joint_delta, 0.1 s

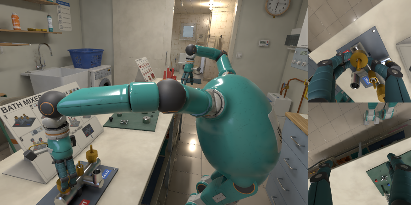R joints 138 93 -81 130 123 -96 -20, 345 -239 201, 0 -1 -100, 4 100 -1, 126, tips 0 -75 146, 12 74 147, -12 74 147. L joints 91 121 -88 69 -66 83 -47, 302 728 92, -4 2 -100, 96 -26 -4, 31, tips 0 24 145, 12 -25 147, -12 -22 146. Torso joints 401. Base. Camera -151 974 501, 50 -80 -33, -84 -54 5

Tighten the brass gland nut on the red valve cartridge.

R500499500500500500501500 L500499499497500498495486t500494499i500506499m500504499 B500500500
